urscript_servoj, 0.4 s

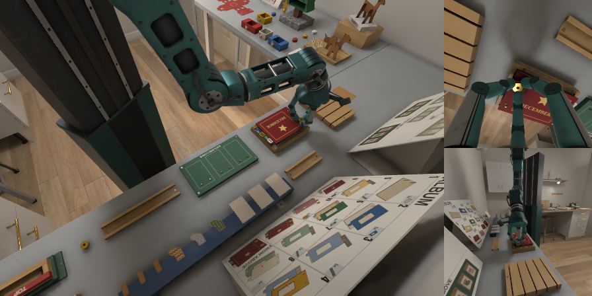R joints -48 12 83 8 -56 168, 365 337 56, 0 0 -100, -53 -85 0, 13, tips 0 -14 151, 13 7 152, -13 8 152. Torso joints 836. Base. Camera 367 -233 607, -28 50 -82, 88 47 -1
servoj([-0.8407, 0.2163, 1.4557, 0.1356, -0.9850, 2.9295])
rq_move(232)
set_thumb([0.000, -0.014, 0.151])
set_index([0.013, 0.007, 0.152])
set_middle([-0.013, 0.008, 0.152])
set_torso([0.836])
set_base([0.000, 0.000, 0.0000])

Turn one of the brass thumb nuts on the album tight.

servoj([-0.8394, 0.2179, 1.4527, 0.1471, -0.9869, 2.9051])
rq_move(230)
set_thumb([0.000, -0.016, 0.151])
set_index([0.014, 0.008, 0.153])
set_middle([-0.015, 0.008, 0.152])
set_base([0.000, 0.000, 0.0002])
